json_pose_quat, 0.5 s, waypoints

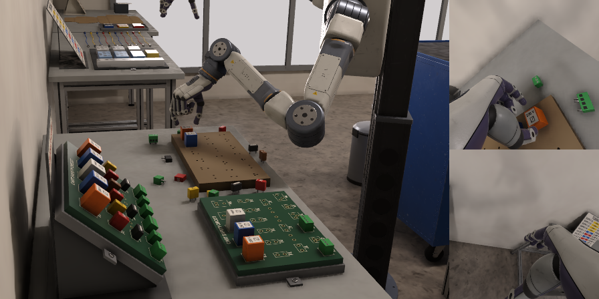R 614 -64 327, 0 0 -100, 100 0 0, 96, tips 15 -12 123, 21 106 124, 4 106 125, -13 107 122, -28 104 102. L 496 320 76, 0 0 -100, -90 -43 0, 25, tips 15 -19 124, 15 -75 125, 6 -43 74, -10 -40 66, -21 -39 59. Base. Camera 149 1815 554, 14 -93 -35, -99 -17 4
{"right": {"position": [0.614, -0.064, 0.327], "rotation": [0.000, 0.707, 0.707, 0.000], "gripper": 0.096, "thumb": [0.015, -0.012, 0.123], "index": [0.021, 0.106, 0.124], "middle": [0.004, 0.106, 0.125], "ring": [-0.013, 0.107, 0.122], "little": [-0.028, 0.104, 0.102]}, "left": {"position": [0.496, 0.320, 0.076], "rotation": [0.001, -0.845, 0.535, 0.001], "gripper": 0.025, "thumb": [0.015, -0.019, 0.124], "index": [0.015, -0.075, 0.125], "middle": [0.006, -0.043, 0.074], "ring": [-0.010, -0.040, 0.066], "little": [-0.021, -0.039, 0.059]}, "base": [0.000, 0.000, 0.000]}

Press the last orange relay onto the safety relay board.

{"left": {"position": [0.496, 0.320, 0.064], "rotation": [-0.001, -0.842, 0.539, 0.004], "little": [-0.022, -0.039, 0.059]}}
